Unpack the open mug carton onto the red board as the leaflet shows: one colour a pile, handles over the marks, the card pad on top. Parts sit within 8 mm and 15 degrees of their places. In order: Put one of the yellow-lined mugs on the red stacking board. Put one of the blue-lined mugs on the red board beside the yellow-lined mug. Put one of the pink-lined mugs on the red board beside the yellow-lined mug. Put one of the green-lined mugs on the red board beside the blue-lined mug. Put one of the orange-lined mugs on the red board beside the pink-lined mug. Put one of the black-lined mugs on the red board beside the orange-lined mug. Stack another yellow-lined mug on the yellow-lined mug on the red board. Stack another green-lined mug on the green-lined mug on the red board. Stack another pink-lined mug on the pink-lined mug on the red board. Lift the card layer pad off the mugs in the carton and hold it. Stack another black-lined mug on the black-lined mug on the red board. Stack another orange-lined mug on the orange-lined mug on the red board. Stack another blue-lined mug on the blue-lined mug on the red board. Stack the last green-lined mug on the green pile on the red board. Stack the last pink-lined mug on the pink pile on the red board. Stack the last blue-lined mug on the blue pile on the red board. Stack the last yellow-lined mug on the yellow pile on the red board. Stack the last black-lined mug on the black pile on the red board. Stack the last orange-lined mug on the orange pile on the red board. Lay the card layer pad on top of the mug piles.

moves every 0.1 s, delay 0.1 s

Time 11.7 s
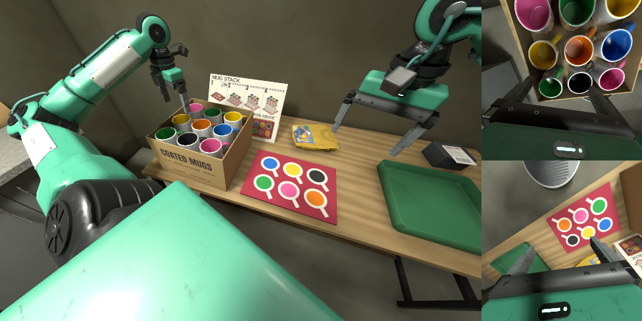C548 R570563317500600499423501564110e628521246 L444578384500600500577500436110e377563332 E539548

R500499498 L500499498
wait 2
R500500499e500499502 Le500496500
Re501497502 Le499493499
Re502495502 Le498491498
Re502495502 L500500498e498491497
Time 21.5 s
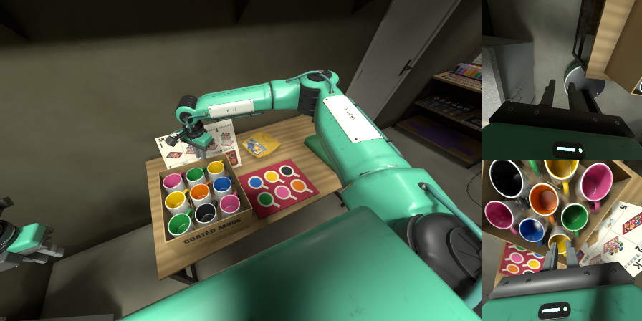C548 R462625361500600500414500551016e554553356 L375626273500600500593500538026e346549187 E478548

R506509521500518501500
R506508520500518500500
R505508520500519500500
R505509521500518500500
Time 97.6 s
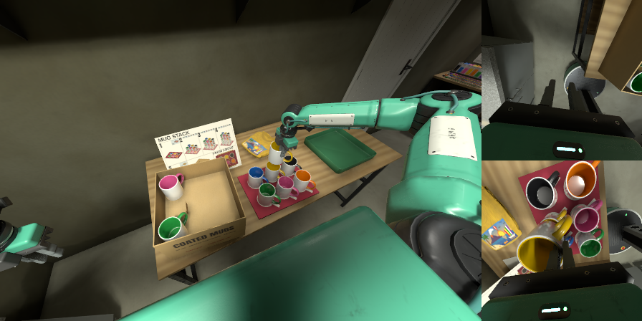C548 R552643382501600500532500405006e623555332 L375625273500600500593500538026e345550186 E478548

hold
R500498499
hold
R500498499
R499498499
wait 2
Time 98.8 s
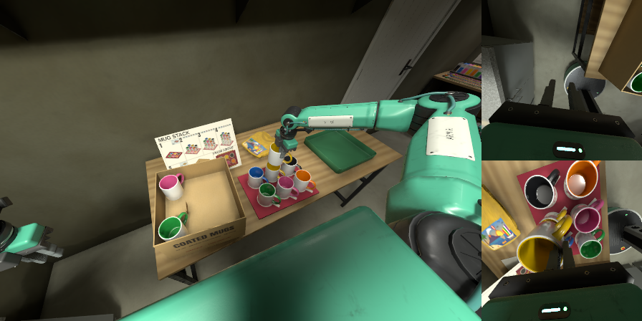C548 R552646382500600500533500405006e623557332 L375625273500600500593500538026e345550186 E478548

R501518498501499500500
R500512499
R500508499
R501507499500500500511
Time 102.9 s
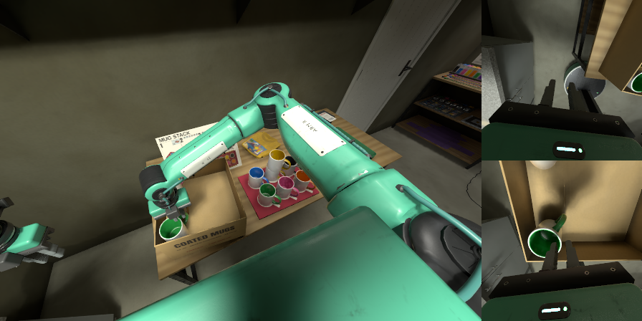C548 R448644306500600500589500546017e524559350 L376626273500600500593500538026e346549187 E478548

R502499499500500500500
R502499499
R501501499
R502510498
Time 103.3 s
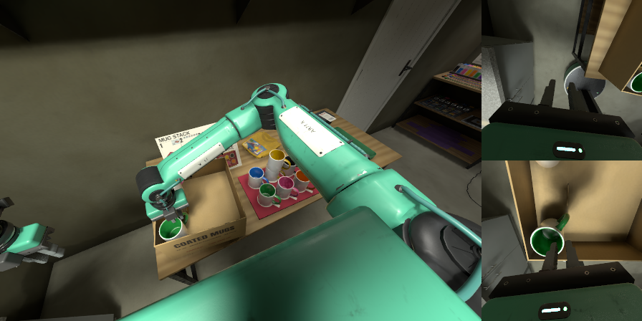C548 R447644306500600500588500547017e523559349 L376626273500600500593500538026e346549187 E478548

R504520496
R504526497
R502527499
R502523499
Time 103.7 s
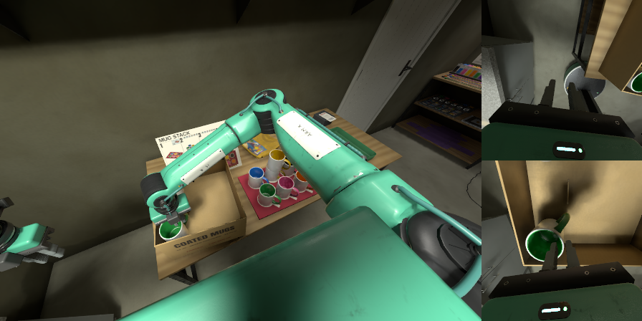C548 R447651305500600500588500547017e523564349 L376626273500600500593500538026e346549187 E478548

R501516499
R502508499
hold
hold
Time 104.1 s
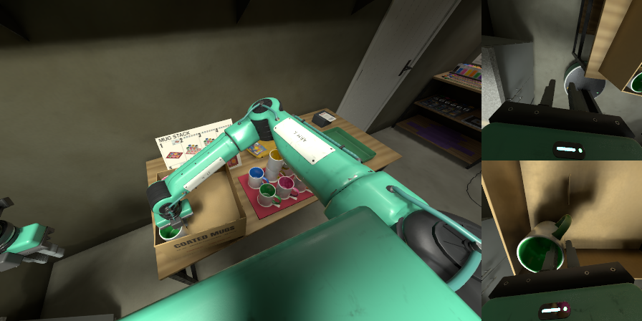C548 R448659305500600500588500547017e522569348 L376626273500600500593500538026e346549187 E478548

R501499500500500500483
hold
hold
hold
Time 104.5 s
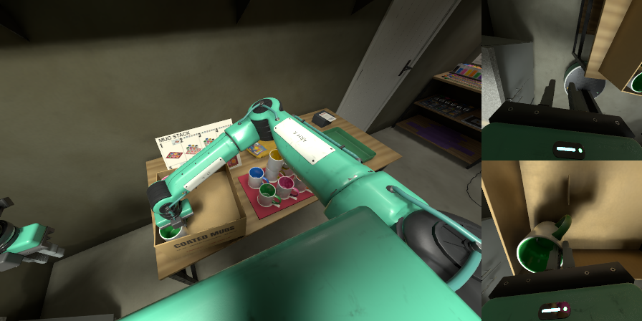C548 R448659305500600500588500547006e522569348 L376626273500600500593500538026e346549187 E478548

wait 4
R502499500
hold
hold
hold
R502490499
R502479500501500500500
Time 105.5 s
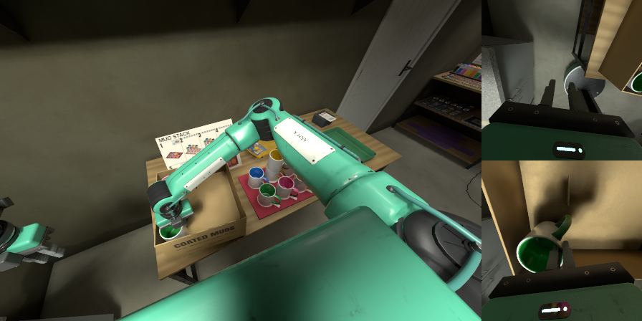C548 R448659305500600500588500547006e522569349 L376626273500600500593500538026e346549187 E478548

R501466499e501478502
R502456498e504472503
R501449499500500501500e507469503
R502449500500501501500
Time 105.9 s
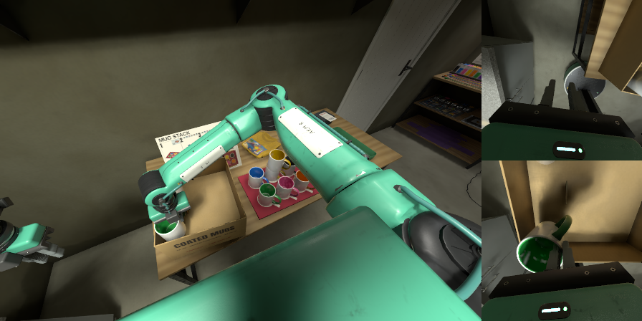C548 R448644305500600501588499547006e523560349 L376626273500600500593500538026e346550187 E478548

R506456501500505500500
R511464504500510500500
R521475508500514501500
R531482512500518501500
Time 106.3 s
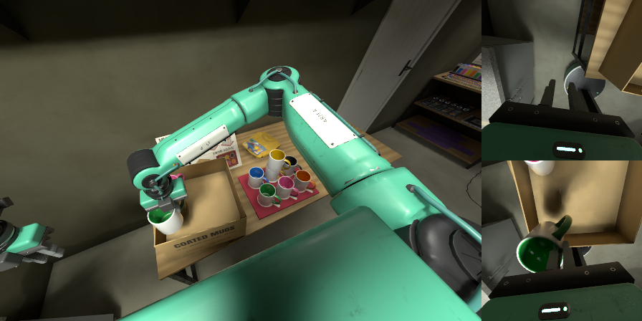C548 R451627306500600501592499538006e528549351 L376626273500600500593500538026e346549187 E478548

R537489514499519500500
R538493515499519500500
R538496515500519500500e539495505
R537498515500519500500e541494504
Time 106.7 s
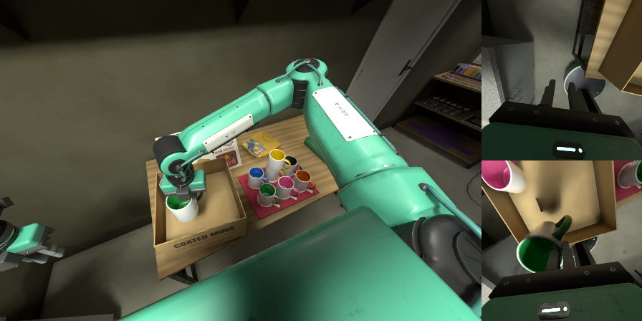C548 R465623312500600500599500511006e543546354 L376625273500600500593500538026e346549187 E478548

R537499515500519500500
R538499515500519500500
R538498516500519500500
R538498516500519500500
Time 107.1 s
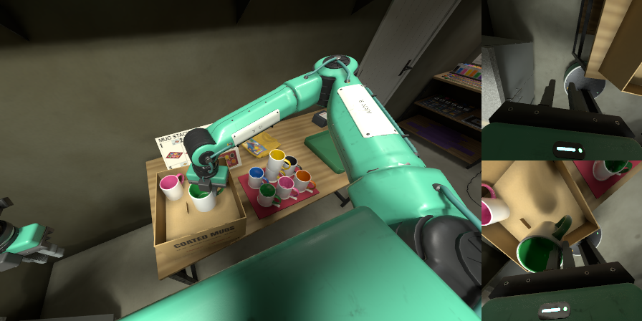C548 R479623318501600500599500486006e561544355 L375626273500600500593500538026e346550187 E478548

R538498515500519500500
R538499515500519500500e544499492
R538499515500519501500e544499489
R538498515501519501500e544501487
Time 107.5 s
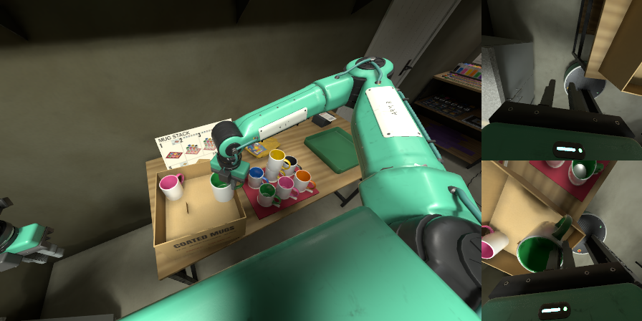C548 R496623326501600500590499456006e580544353 L375625273500600500593500538026e346550186 E478548

R539498515501519500500e543503485
R538499516500519500500e543502483
R538498516500519500500
R538498515500519500500
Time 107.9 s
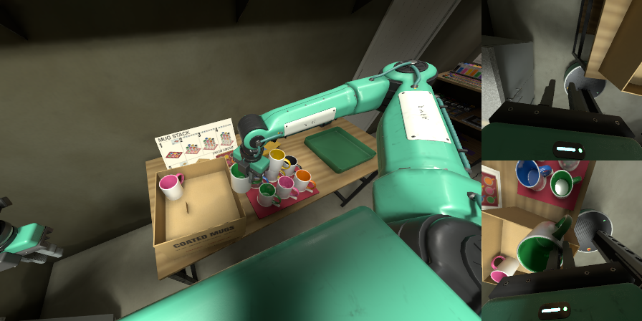C548 R512622333500600500574500432006e599544346 L375625273500600500593500538026e345550186 E478548

R538498515500519500500
R538499515501519500500
R537499515501519500500
R535498514500518500500e532504476
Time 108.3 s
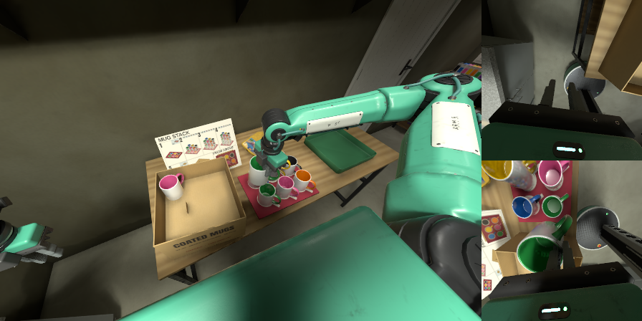C548 R528622339501600500552500414006e616547337 L375625273500600500593500538026e345550186 E478548

R530498512500515500500e523502480
R522498509501511500500
R512499504501506500500
hold
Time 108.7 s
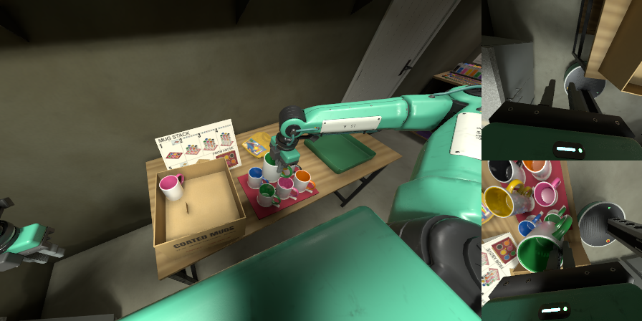C548 R539623344501600500534500406006e627550328 L375626273500600500593500538026e345550187 E478548

hold
hold
hold
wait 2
R500498499
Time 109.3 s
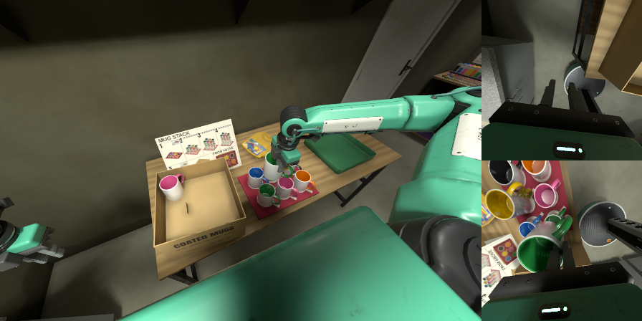C548 R539623344501600500533500406006e628550327 L375626273500600500593500538026e345550187 E478548

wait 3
R501507498
R501518498501500501500
R501529499
R501536499
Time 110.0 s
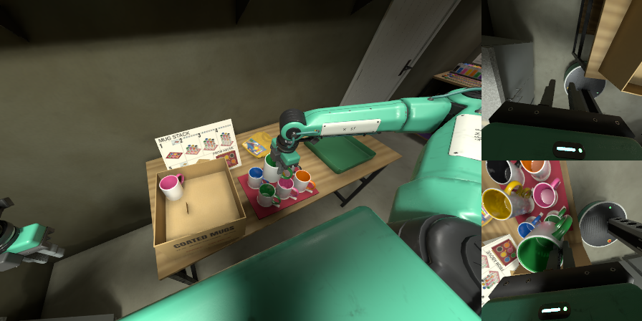C548 R539627344500600500533500406006e628552327 L375626273500600500593500538026e345550187 E478548

R500542499500499500500e492511509
R500543499e488510511
R500539499
R500532499
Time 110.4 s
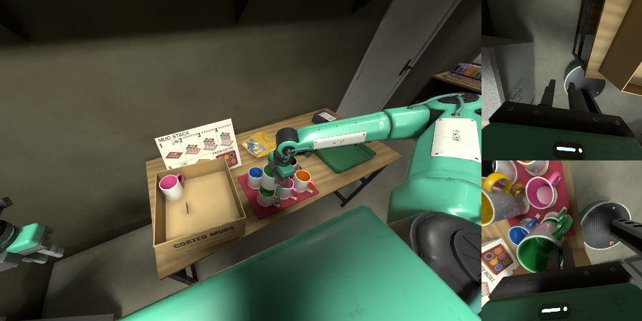C548 R539642344500600500534500406006e625556331 L375625273500600500593500538026e345550187 E478548

R501523498
R501514499
R501509499
R500507499500500500511
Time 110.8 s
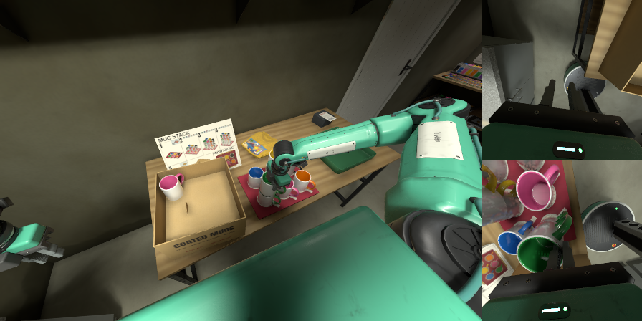C548 R539656344500600500534500406006e622561333 L375626273500600500593500538026e345550187 E478548

R500504499
hold
hold
hold
hold
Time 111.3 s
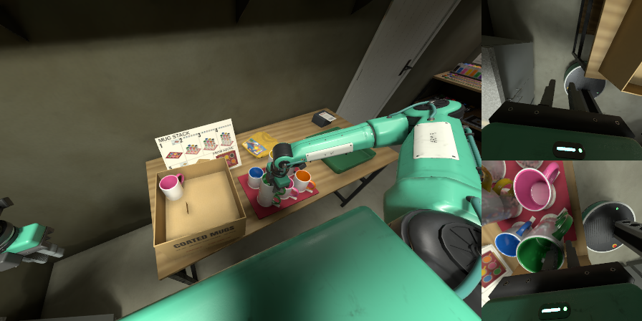C548 R539658344500600500534500406017e621562334 L375626273500600500593500538026e345550187 E478548

R501489499
R501478499501499501500
R499473499501497501500e506489496
R498475499500494500500e502488498
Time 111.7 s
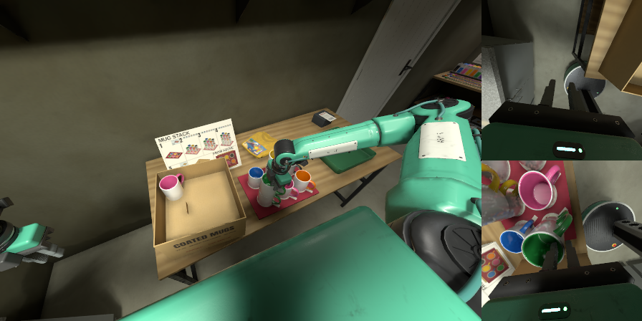C548 R539654344500600500534501406017e623560332 L375626273500600500593500538026e345550187 E478548

R493480499500488500500
R488486499500483499500
R484490500500481499500
R482493500500481500500
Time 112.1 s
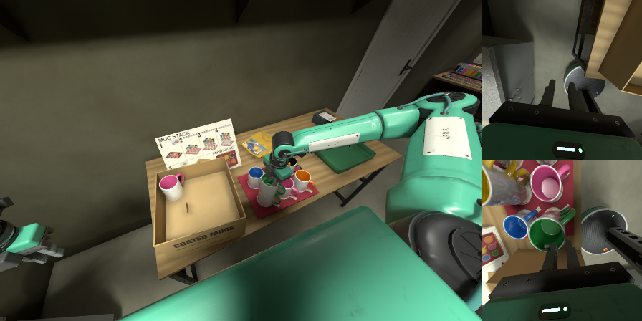C548 R535645344500600501552501415017e622556333 L375626273500600500593500538026e345550187 E478548

R482495499500481500500
R482496498500480500500e480495514
R482497499500480500500e479493513 Le499499501
R482498499500481500500e479496513
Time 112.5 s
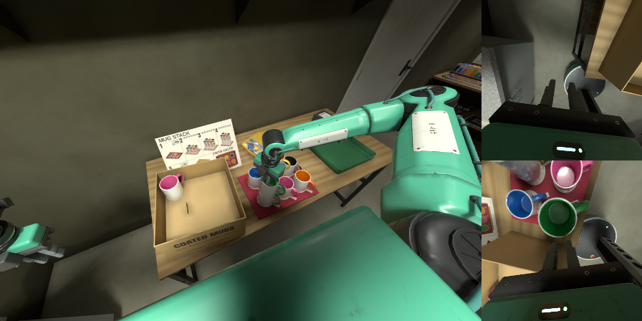C548 R527644344500600500575500433017e615556338 L375626273500600500593500538026e345550187 E478548

R482499499500481500500
R482499499500480501500
R482500499500480501500
R482499500500481500500
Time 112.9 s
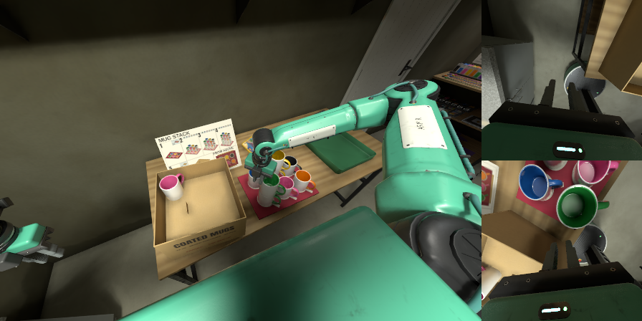C548 R519643344499600500591500458017e607554343 L375626273500600500593500538026e345550187 E478548

R482499500500481500500
R481499499500480500500e478497510
R481500499501480500500e477496510
R482499499501481500500
